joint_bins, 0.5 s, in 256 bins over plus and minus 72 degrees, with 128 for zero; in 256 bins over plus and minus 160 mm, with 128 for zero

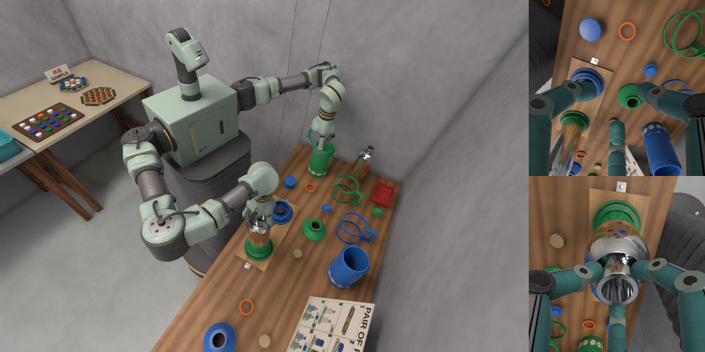R joints 97 22 -93 113 -117 105 66, 416 -44 265, -1 1 -100, -99 14 1, 33, tips 0 -24 146, 22 12 146, -21 13 146. L joints 100 68 -79 125 -123 131 78, 370 330 344, 0 -1 -100, 40 92 0, 46, tips 0 31 147, 27 -16 147, -27 -15 147. Torso joints 426. Base. Camera 698 -355 1025, -42 47 -78, 71 70 4

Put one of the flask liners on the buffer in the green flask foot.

127 128 128 128 127 127 128 33 128 124 130 133 131 131 123 131 132 128 128 128 128 128 128 128 88 128 131 128 131 126 128 125 126 128 128 128 128 128
